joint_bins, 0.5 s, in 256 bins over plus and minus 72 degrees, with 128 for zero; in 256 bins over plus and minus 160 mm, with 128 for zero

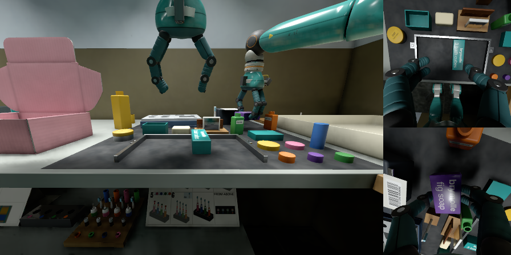R joints 116 55 -71 64 -91 90 15, 678 -215 67, 11 1 -99, -93 -34 -11, 47, tips 0 -33 145, 12 32 147, -12 32 147. L joints 128 48 -67 110 -88 99 0, 476 20 148, 26 1 -97, 0 -100 -1, 67, tips 0 43 146, 12 -41 147, -12 -42 147. Torso joints 339. Base. Head 0 12. Camera 183 0 113, 98 0 -20, 0 -100 0

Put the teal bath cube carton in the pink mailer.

137 141 133 149 135 143 148 66 128 128 128 128 128 128 128 128 128 125 122 124 125 121 124 130 137 128 128 128 128 128 128 128 128 128 128 128 128 128 128 128
